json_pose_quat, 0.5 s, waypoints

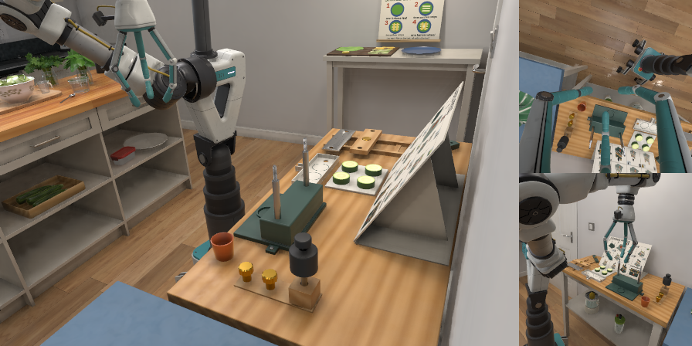R 276 -386 322, 0 0 -100, 0 100 0, 57, tips 0 -36 199, 30 17 199, -30 18 199. Base. Camera 1045 -836 539, -63 63 -44, 73 68 -8
{"arm": {"position": [0.276, -0.386, 0.322], "rotation": [0.001, 0.000, -1.000, -0.001], "gripper": 0.057, "thumb": [0.000, -0.036, 0.199], "index": [0.030, 0.017, 0.199], "middle": [-0.030, 0.018, 0.199]}, "base": [0.000, 0.000, 0.000]}

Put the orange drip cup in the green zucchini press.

{"arm": {"position": [0.275, -0.408, 0.312], "rotation": [-0.014, -0.012, -1.000, -0.022], "gripper": 0.064, "thumb": [0.000, -0.039, 0.200], "index": [0.033, 0.019, 0.199], "middle": [-0.033, 0.020, 0.199]}}
